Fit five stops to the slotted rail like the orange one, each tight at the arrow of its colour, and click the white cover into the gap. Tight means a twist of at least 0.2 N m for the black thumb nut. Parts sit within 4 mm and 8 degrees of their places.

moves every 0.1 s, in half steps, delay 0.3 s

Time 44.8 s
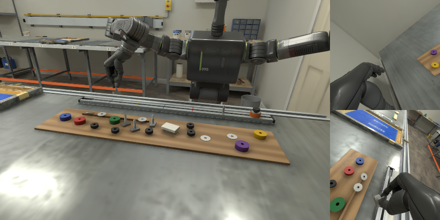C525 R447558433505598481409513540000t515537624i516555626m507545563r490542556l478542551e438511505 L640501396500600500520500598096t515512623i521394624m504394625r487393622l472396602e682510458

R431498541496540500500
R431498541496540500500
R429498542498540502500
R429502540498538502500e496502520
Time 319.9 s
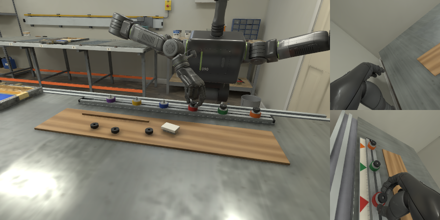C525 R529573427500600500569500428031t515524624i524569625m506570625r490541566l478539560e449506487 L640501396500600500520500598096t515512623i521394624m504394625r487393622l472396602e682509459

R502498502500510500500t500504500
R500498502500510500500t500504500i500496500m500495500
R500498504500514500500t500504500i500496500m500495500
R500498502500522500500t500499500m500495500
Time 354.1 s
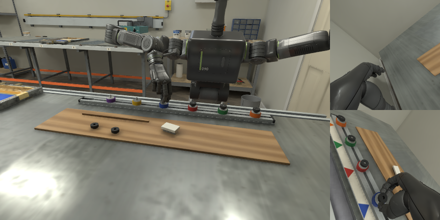C525 R499573433500600500536500407019t514529624i524564625m507564625r490543556l478542551e434517511 L640501396500600500520500598096t515512623i521394624m504394625r487393622l472396602e682510459

Rt502512497m500495498
R500498502500514500500t502513496i499493498
R500498502500532500500
R500498502500558500500m499494498
R502500502500580502500e518482448
R502500502500596502500
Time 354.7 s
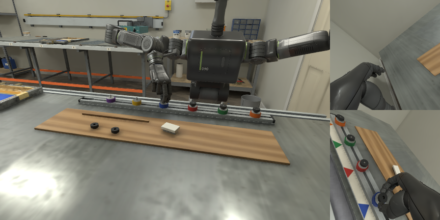C525 R499573433500600500529500404019t515530624i524564625m507564625r490543556l478542551e435517510 L640501396500600500520500598096t515512623i521394624m504394625r487393622l472396602e682510459

R502498502500604500500
R502498502500606500500e563456403
R502498502500604502500e573448406
R502498502500604502500
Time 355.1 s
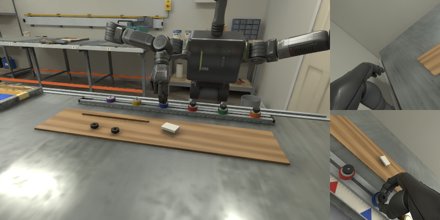C525 R499573433500600501474501404018t514530624i524564625m506564625r490543556l478542551e441512497 L640501396500600500520500598096t515512623i521394624m504394625r487393622l472396602e682509459

R502498502500604502500e574474420
R502500502502604500500e577466434
R500500502502604500500e578460448
R500498502502604500500e567468459
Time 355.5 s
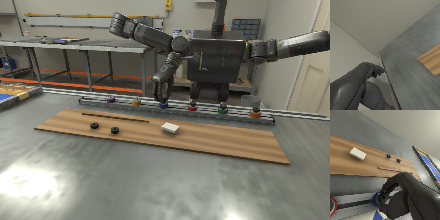C525 R500573433500600499416500446018t514530624i524564625m506564625r490543556l478542551e455504480 L640502396500600500520500598096t515512623i521394624m504394625r487393622l472396602e682510459

R500498500502606500500e560478465
R500498500500604500500
R500498502500604500500
R498498502500602500500e509518483
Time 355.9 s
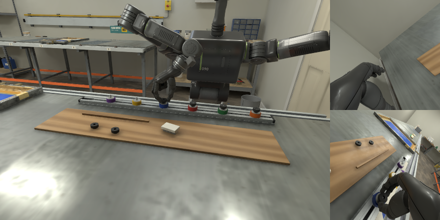C525 R500573432500600500401500515018t515530624i524564625m506563625r490543556l478542551e468498472 L640501396499600500520500598096t515512623i521394624m504394625r487393622l472396602e682509459

R498498500500600500500
R500498500500570500500
R500498502500530498500
hold
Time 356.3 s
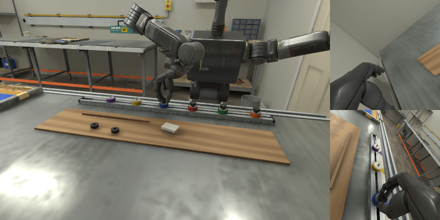C525 R500573432500600500437500578018t515530624i524564625m506563625r490543556l478542551e471500468 L640501396500600500520500598096t515512623i521394624m504394625r487393622l472396602e682510459

R498498502
hold
hold
hold
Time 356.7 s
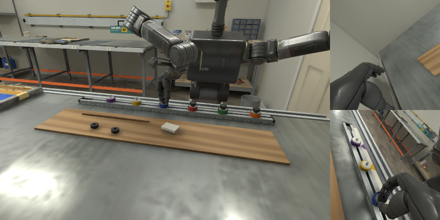C525 R500573432500600500456500590018t515530624i524564625m506563625r490543556l478542551e470501468 L640501396499600500520500598096t515512623i521394624m504394625r487393622l472396602e682510459

hold
R496498502
Rt502513497i498492498
hold
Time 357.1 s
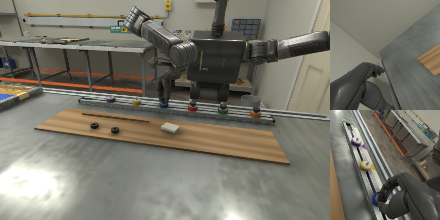C525 R500573432500600500456500590018t515530624i524564625m506563625r490543556l478542551e470501468 L640501396499600500520500598096t515512623i521394624m504394625r487393622l472396602e682510459

hold
R498500502500496500500t501508498i499495499m500497499
R498500502500492500500t500501500i500499500m500499500
R498498502500490500500t500499500i501501500m500501500
R498498502500484500500t500499500i500502500m500502500
